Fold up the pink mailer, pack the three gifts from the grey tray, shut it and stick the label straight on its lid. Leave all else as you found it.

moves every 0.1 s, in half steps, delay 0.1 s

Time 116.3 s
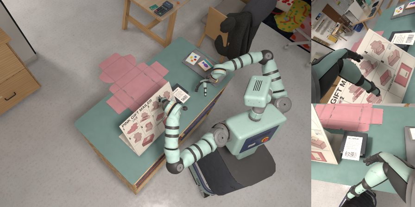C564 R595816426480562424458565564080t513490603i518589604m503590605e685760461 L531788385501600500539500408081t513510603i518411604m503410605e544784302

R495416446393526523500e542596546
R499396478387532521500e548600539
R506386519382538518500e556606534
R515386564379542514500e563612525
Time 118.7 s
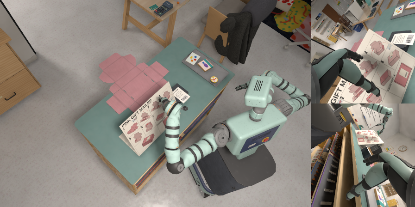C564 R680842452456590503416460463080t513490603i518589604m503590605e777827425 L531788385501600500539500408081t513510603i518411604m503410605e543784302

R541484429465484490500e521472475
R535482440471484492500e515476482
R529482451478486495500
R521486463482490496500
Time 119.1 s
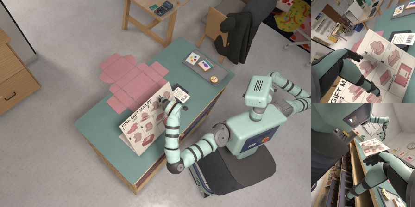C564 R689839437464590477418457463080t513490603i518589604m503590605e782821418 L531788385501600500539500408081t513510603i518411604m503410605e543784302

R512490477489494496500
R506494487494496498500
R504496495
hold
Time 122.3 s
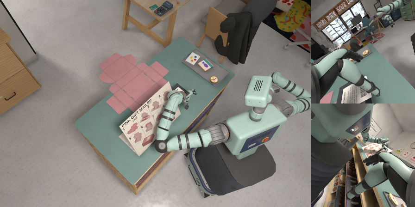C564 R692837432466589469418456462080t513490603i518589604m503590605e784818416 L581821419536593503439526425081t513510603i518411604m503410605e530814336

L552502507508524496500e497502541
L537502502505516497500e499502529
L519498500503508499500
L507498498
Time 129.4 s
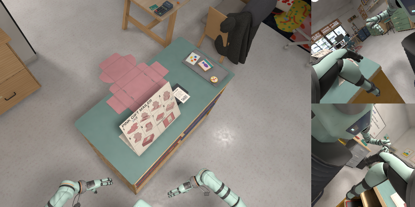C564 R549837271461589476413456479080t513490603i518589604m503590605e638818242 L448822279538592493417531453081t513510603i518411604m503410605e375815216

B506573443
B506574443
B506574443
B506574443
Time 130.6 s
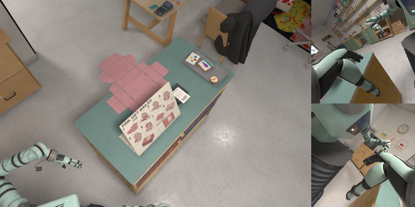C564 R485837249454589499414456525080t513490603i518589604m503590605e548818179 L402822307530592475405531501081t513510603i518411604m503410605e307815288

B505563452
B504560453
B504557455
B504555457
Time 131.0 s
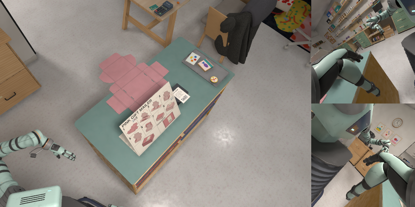C564 R466837250455589506418456538080t513490603i518589604m503590605e517818170 L392822319526592471406531515081t513510603i518411604m503410605e296815314

B504552460
B503549463
B503545465
B503541467
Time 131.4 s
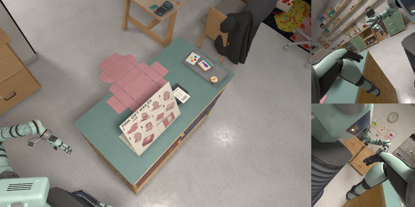C564 R450837252456589511424456548080t513490603i518589604m503590605e491818167 L385822330522592468408531526081t513510603i518411604m503410605e289815338

B502538470
B502535474
B502531477
B501526480
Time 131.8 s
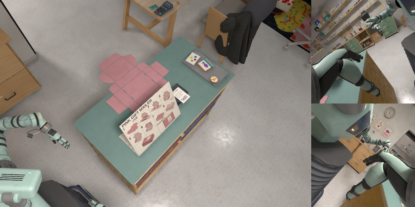C564 R439837255457589515428456554080t513490603i518589604m503590605e471818166 L381822338519592466411531534081t513510603i518411604m503410605e286815355

B501522482
B501518486
B500514489
B500509493
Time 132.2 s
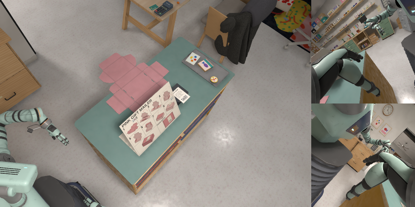C564 R433837257458589517431456558080t513490603i518589604m503590605e460818167 L379822343517592465413531538081t513510603i518411604m503410605e285814366

B500505496
hold
hold
hold
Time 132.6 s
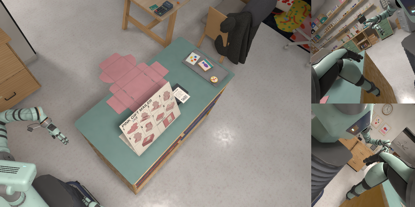C564 R432837257458589518432456558080t513490603i518589604m503590605e456818167 L379822343517592465413531539081t513510603i518411604m503410605e285814369

hold
hold
hold
B500502499
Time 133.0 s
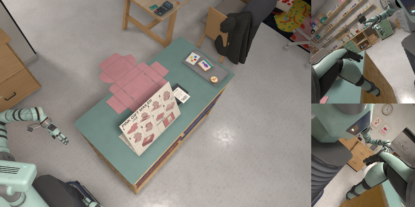C564 R432837257458589518432456558080t513490603i518589604m503590605e457818167 L379822343517592465413531539081t513510603i518411604m503410605e285814368

B500505496
B499509493
B499514490
B499518487
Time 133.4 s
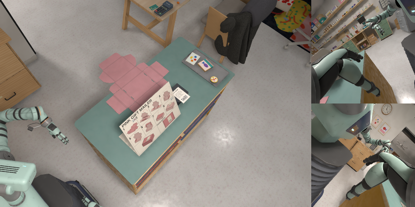C564 R431837257458589518433456559080t513490603i518589604m503590605e454818167 L379822344516592465414530541081t513510603i518411604m503410605e285814370

B498522484
B498526481
B498530478
B498533475
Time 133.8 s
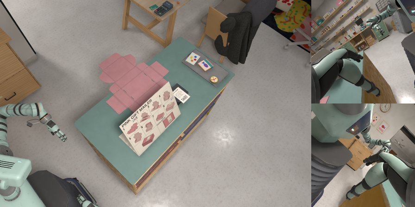C564 R423837259459589521436456563080t513490603i518589604m503590605e443818168 L376822349515592464416531545081t513510603i518411604m503410605e283814379

B498537472
B498541470
B498544468
B498547465
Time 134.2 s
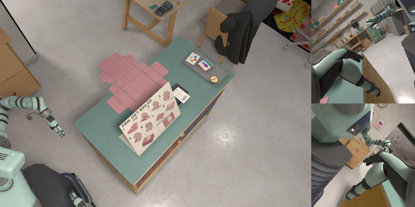C564 R411837264461589524442456568080t513490603i518589604m503590605e423818171 L372822357511592463420531552081t513510603i518411604m503410605e282814395

B497551462
B497554460
B497556459
B498559457
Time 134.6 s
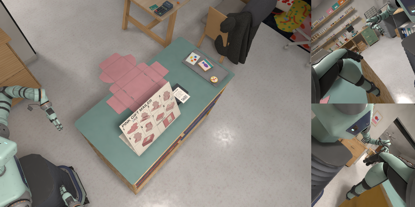C564 R395837271464589529450456575080t513490603i518589604m503590605e397818177 L367822368507592462427531561081t513510603i518411604m503410605e283814416

B498561455
B498564453
B497566451
B497568450
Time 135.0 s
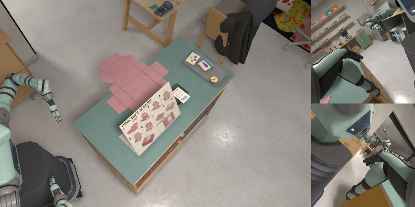C564 R378837282468589533461456581080t513490603i518589604m503590605e368818189 L364822383501592462437531571081t513510603i518411604m503410605e287815441

B498569449
B498571448
B497572447
B497573446
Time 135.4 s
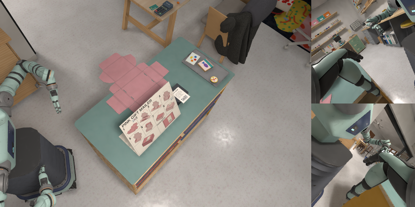C564 R360837298474589538474456586080t513490603i518589604m503590605e336818207 L363822399495592462449531580081t513510603i518411604m503410605e296815468

B498573445
B498574445
B498575445
B498575445
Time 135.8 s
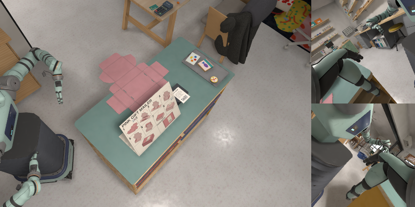C564 R345837317481589542489456589080t513490603i518589604m503590605e305818231 L364822417489592463463531588081t513510603i518411604m503410605e310815496

B498574445
B497574445
B497573446
B498572447
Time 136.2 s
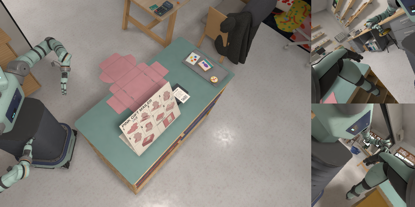C564 R333837339488589544505456590080t513490603i518589604m503590605e279818261 L369822434483592465478531593081t513510603i518411604m503410605e329815521

B498571448
B497570448
B497569449
B498567451
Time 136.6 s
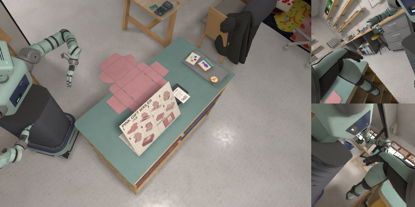C564 R325837361496589545519456588080t513490603i518589604m503590605e259818293 L376822449478592469494531595081t513510603i518411604m503410605e351815542

B498565452
B498563453
B498560455
B497557458
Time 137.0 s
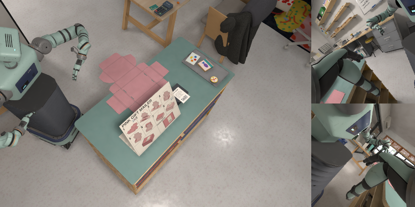C564 R321837383502589546532456584080t513490603i518589604m503590605e246818325 L384822462473592472507531595081t513510603i518411604m503410605e373815557

B497555460
B498553461
B498549463
B497546466
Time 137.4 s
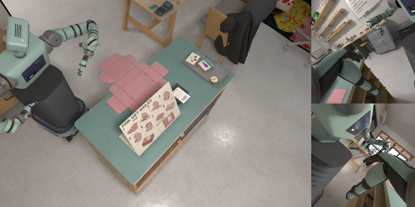C564 R320837401508589545542456580080t513490603i518589604m503590605e238818354 L393822471470592476519531593081t513510603i518411604m503410605e394814568

B497542469
B498539471
B498536474
B498532477
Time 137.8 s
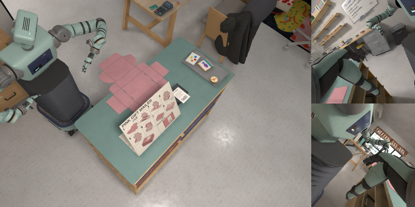C564 R321837414512589544549456575080t513490603i518589604m503590605e235818376 L400822478468592479528531591081t513510603i518411604m503410605e411814574

B499528479
B499524482
B499520485
B499516488
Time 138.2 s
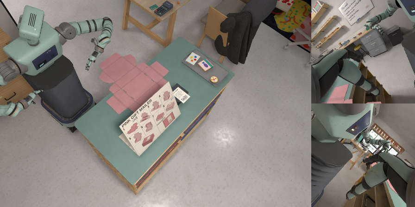C564 R322837423515589543554456572080t513490603i518589604m503590605e234818391 L405822482466592481533531589081t513510603i518411604m503410605e423815577

B499512491
B499507494
B499503498
hold
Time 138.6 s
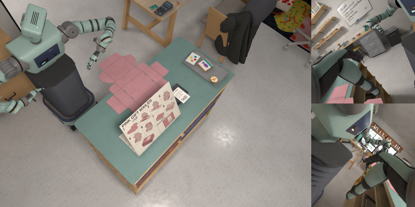C564 R323837427516589543555456571080t513490603i518589604m503590605e234818398 L407822483466592481536531588081t513510603i518411604m503410605e428814578

hold
hold
hold
hold
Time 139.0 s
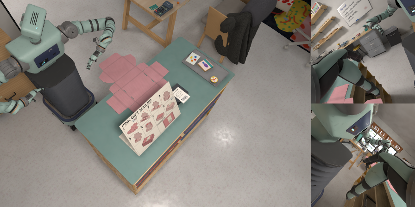C564 R323837426516589543555456571080t513490603i518589604m503590605e234818398 L407822483466592482535531588081t513510603i518411604m503410605e428814579

B501503500
B503511499
B506521498
B510530497
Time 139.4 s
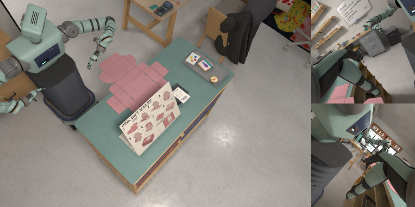C564 R324837428516589543555456571080t513490603i518589604m503590605e236818400 L408821484467593482536530588081t513510603i518411604m503410605e430814580

B513539496
B514547496
B516553496
B518558495
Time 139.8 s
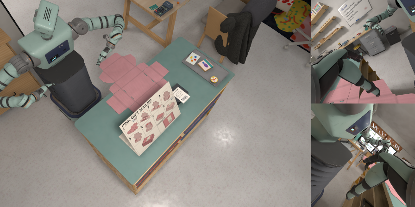C564 R340837438516589543556456570080t513490603i518589604m503590605e249818409 L425822494466592482537531588081t513510603i518411604m503410605e445815588

B519561494
B520563494
B520564494
B519563495
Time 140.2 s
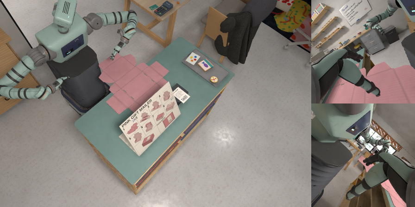C564 R363837453517589542557456569080t513490603i518589604m503590605e271818426 L449822507466592483538531587081t513510603i518411604m503410605e470815600

B519560495
B518555495
B515549495
B513543496
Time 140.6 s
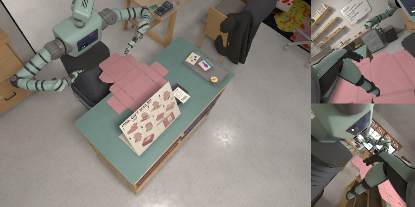C564 R385837467517589542559456568080t513490603i518589604m503590605e293818441 L472822520465592483539531587081t513510603i518411604m503410605e494814613

B511535497
B508526498
B505515499
B502506499
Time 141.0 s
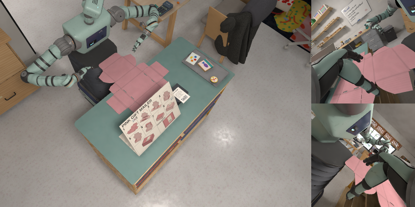C564 R397837475518589542559456568080t513490603i518589604m503590605e306818451 L485822527465592483540531586081t513510603i518411604m503410605e509814620

hold
hold
hold
hold
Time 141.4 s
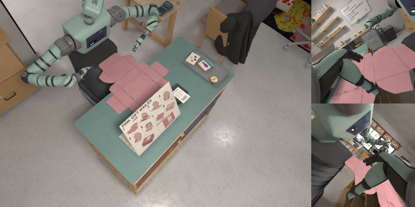C564 R397837474518589542559456568080t513490603i518589604m503590605e307818452 L484822526465592484540531586081t513510603i518411604m503410605e511814620

hold
Lt515493502i501494498m500497500
Lt540467497i502483491m500486497
Lt549442483i503476485m500473490
